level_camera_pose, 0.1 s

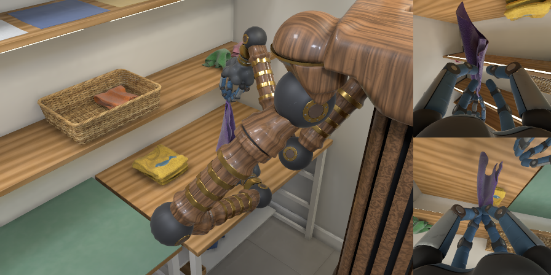R 69 732 1400, -29 91 28, -94 -21 -27, 0, tips 0 -12 177, 11 -4 180, -1 8 179, -9 -2 180. L 76 923 1266, -26 10 96, -67 70 -25, 33, tips 0 26 179, 26 0 179, 0 -27 179, -26 0 179. Base. Camera 1196, -2 55 83, 100 3 0
R517683600471591528406479473000t500500500i500500500m500500500r500500500 L519731567474510596433570475033t500500500i500500500m500500500r500500500 B500500500

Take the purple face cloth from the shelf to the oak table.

Rt500527480i453504460m501455461r545502459 L520734569464508593436570469034i501500500
